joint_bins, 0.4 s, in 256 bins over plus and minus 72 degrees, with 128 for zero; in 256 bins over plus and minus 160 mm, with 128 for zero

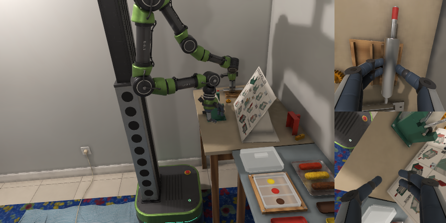R joints -16 -19 106 -10 -100 -27, 353 -143 921, 34 25 -91, 65 64 41, 36, tips 0 -27 146, 12 26 146, -12 26 146. L joints 8 19 45 -49 -62 -81, 535 369 831, 1 7 -100, 10 99 7, 22, tips 0 18 144, 12 -21 146, -12 -21 146. Torso joints 830. Base. Camera 187 -1308 1659, -8 86 -50, 99 2 -12

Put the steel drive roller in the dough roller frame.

128 128 128 128 128 128 72 128 128 128 128 128 128 128 128 128 128 123 144 132 120 119 15 128 128 128 128 128 128 128 128 128 128 128 128 128
